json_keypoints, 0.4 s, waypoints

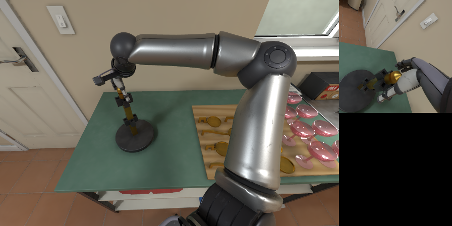R 532 -144 276, 0 1 -100, 100 5 0, 81, tips 13 -9 104, 17 86 105, 4 88 105, -10 87 102. Base. Head -37 46. Camera 115 -50 575, 56 -41 -72, -60 -80 0
{"arm": {"points": [532.3, -145.2, 396.3, 481.9, -146.8, 276.4, 582.4, -141.9, 276.3], "thumb": [12.6, -9.1, 103.7], "index": [17.4, 85.8, 104.9], "middle": [3.5, 87.5, 105.3], "ring": [-10.1, 87.3, 102.0]}, "base": [0.0, 0.0, 0.000], "head": [-0.641, 0.802]}

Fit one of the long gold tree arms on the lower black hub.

{"arm": {"points": [527.9, -153.0, 442.5, 492.5, -152.8, 322.5, 563.3, -149.2, 322.6], "thumb": [12.6, 2.2, 104.7], "index": [17.3, 63.7, 105.4], "middle": [3.6, 66.3, 105.3], "ring": [-10.1, 66.5, 102.1]}, "base": [-0.2, -0.1, 0.000]}
